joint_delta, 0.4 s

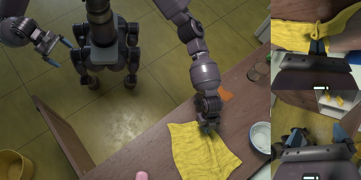R joints 30 39 -16 137 -116 83 1, 467 -107 1058, 31 68 -67, 89 -45 -4, 94. L joints 48 45 -22 43 52 -57 2, 756 535 820, 42 6 -90, -14 99 0, 3. Torso joints 237. Camera 965 182 1842, -38 2 -92, 3 100 1

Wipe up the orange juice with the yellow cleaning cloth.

R500501501502501500501500 L486519504549493472535502
